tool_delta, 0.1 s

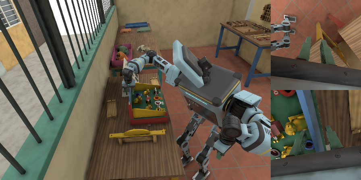R -121 869 1173, 0 100 -1, -100 0 -2, 46. L 359 764 468, 0 100 0, -81 0 -58, 22. Base. Camera 1065, -5 58 81, 100 8 0

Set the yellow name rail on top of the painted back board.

R500500490
